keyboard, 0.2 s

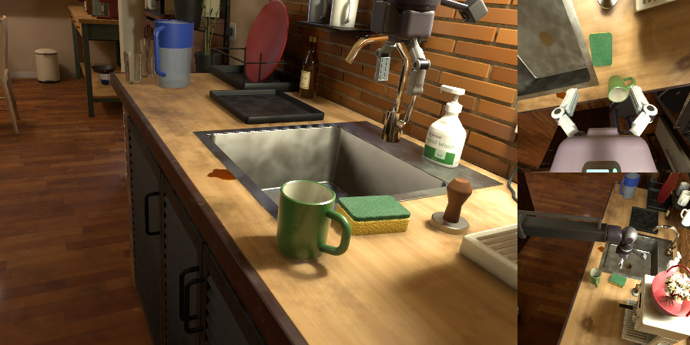R 192 105 569, 4 100 1, 25 0 -97, 70. Camera 318, 3 39 92, 100 -8 0

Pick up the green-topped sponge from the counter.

> f15
